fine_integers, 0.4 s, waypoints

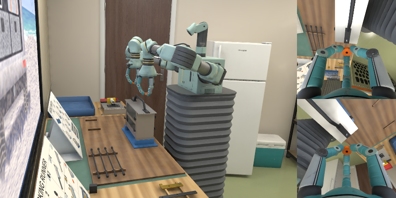R 402 -149 328, 0 -1 -100, 31 -95 1, 19, tips 0 -17 147, 16 9 146, -15 9 146. L 407 146 320, 0 0 -100, -79 -62 1, 19, tips 0 18 146, 15 -9 146, -15 -8 146. Base. Camera 814 1434 611, -30 -92 -23, -95 30 4
40218,-14866,32763,30984,4864,7,1896,0,-1654,14681,1584,873,14604,-1541,892,14610,40713,14601,31972,28206,-13694,-28,1898,0,1815,14636,1521,-854,14628,-1482,-807,14621,0,0,0

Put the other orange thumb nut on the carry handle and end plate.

40053,-15084,28542,30966,5002,3,436,100,-915,14339,525,259,14093,-461,417,14119,40484,15861,28251,28261,-13568,-46,417,0,901,14226,629,-310,14213,-555,-158,14123,2,-4,3
